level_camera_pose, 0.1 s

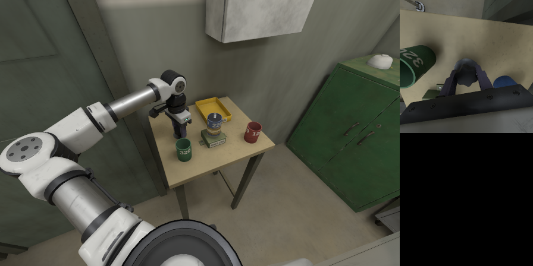R -85 464 453, -1 100 1, -67 -1 74, 42. Camera 498, 0 72 69, 100 0 0
R479616363499600501433499574042

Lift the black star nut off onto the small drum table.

R479619363499600501433499574032
